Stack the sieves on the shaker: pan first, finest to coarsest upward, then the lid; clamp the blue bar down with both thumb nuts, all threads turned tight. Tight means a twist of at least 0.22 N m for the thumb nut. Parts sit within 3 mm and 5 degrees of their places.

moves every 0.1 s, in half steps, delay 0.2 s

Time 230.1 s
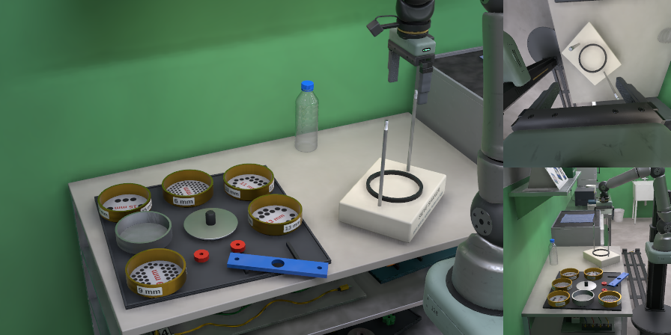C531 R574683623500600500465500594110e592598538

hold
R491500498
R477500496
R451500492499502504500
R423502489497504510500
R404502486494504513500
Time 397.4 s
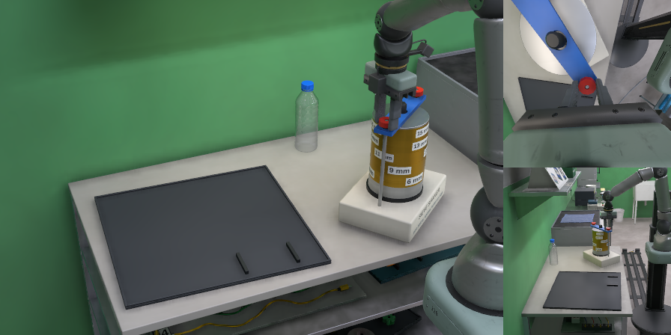C531 R562696611500600500547500412033e587598533

R500500500500528500500
hold
hold
R500500500500504500516
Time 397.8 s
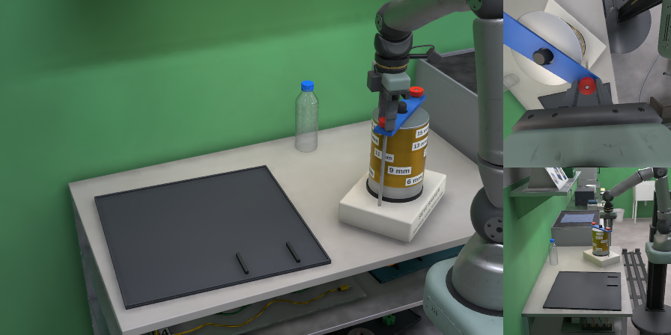C531 R562696611500600500517500401032e587598533

hold
hold
hold
hold
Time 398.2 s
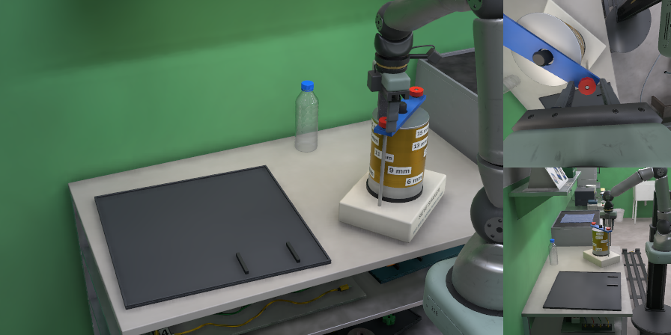C531 R563696611500600500515500401048e587598533

R499490502
R499476502
R501458496
R505442488
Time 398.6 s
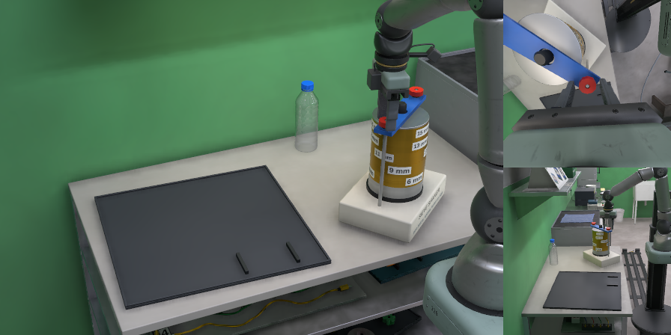C531 R562695611500600500515500401048e587598533

R514442465
R523450446
R525460440e578498456
R522472447
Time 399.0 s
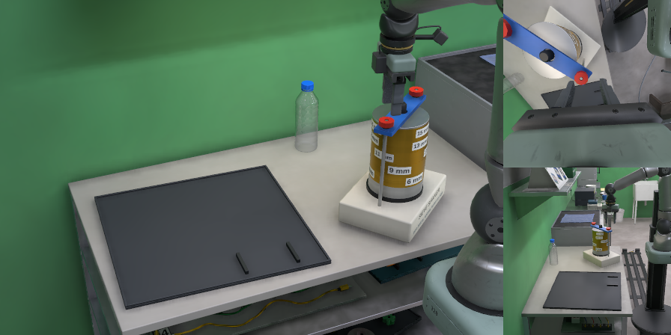C531 R564683606500600500515500401048e596597528

R515484461
R508492475
R502498489
R501500496
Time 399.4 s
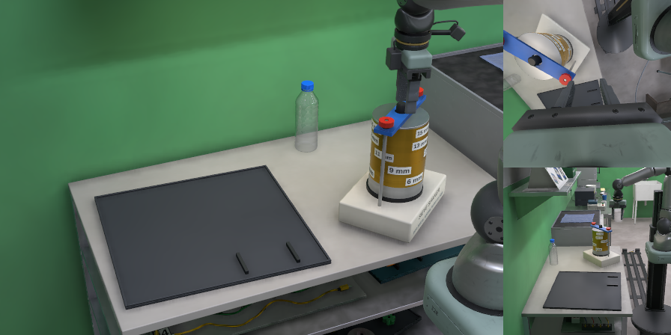C531 R569678595500600500515500401048e611597519

hold
hold
hold
hold
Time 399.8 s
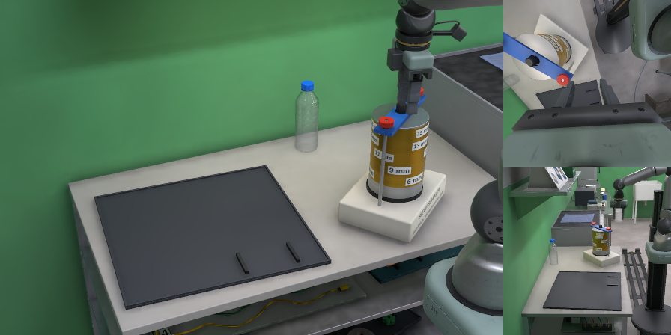C531 R569678594500600500515500401048e613597518

hold
hold
hold
hold
